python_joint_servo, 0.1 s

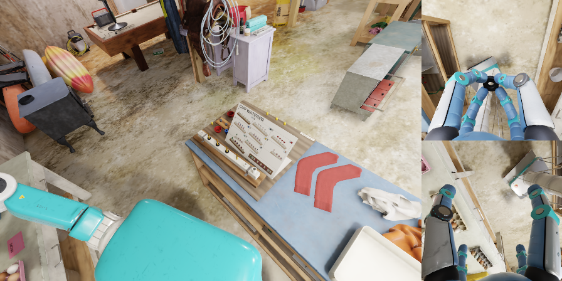R joints -5 128 24 118 131 -85 -54, 310 -374 1237, 1 1 -100, 1 100 1, 126, tips 0 -73 123, 72 0 123, 0 72 123, -72 0 123. L joints 11 87 -3 119 -89 97 50, 333 460 1070, 1 0 -100, 96 29 1, 18, tips 0 15 123, 18 0 122, 0 -17 123, -17 0 122. Torso joints 540. Base. Camera -38 169 1849, -52 -35 -78, -40 91 -14
right.servo_j([-0.092, 2.231, 0.416, 2.061, 2.284, -1.476, -0.951])
right.gripper.move(0.126)
right.move_thumb(0.000, -0.073, 0.123)
right.move_index(0.072, 0.000, 0.123)
right.move_middle(0.000, 0.072, 0.123)
right.move_ring(-0.072, 0.000, 0.123)
left.servo_j([0.192, 1.517, -0.061, 2.080, -1.559, 1.685, 0.867])
left.gripper.move(0.018)
left.move_thumb(0.000, 0.015, 0.123)
left.move_index(0.018, 0.000, 0.122)
left.move_middle(0.000, -0.017, 0.123)
left.move_ring(-0.017, 0.000, 0.122)
torso.move(0.540)
base.move(0.000, 0.000, 0.000)

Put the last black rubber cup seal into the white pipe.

right.servo_j([-0.085, 2.226, 0.415, 2.065, 2.283, -1.479, -0.947])
left.servo_j([0.182, 1.520, -0.052, 2.084, -1.557, 1.681, 0.867])
left.gripper.move(0.004)
left.move_thumb(0.000, 0.012, 0.121)
left.move_index(0.014, 0.000, 0.120)
left.move_middle(-0.002, -0.011, 0.121)
left.move_ring(-0.012, 0.001, 0.120)
base.move(-0.001, -0.002, 0.035)
